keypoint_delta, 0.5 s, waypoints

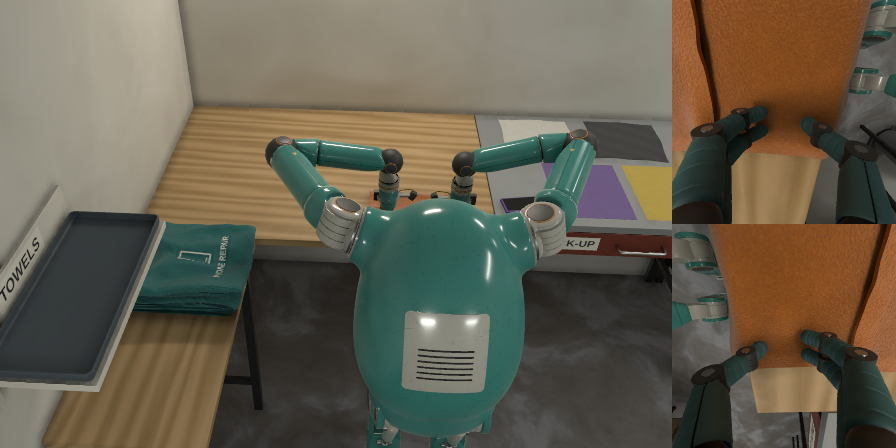R 358 1255 1514, 0 100 -1, 5 1 100, 36, tips 0 -27 146, 12 26 146, -12 27 147. L 156 1255 1533, 1 100 2, -5 2 -100, 36, tips 0 27 145, 12 -26 146, -12 -26 147. Base. Camera 2074, 0 63 78, 100 0 0

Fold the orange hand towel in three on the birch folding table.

R499502492501500498501500498t500499500i500499501m500498500 L500502490500500495500500504t500501500i500500500m500501499
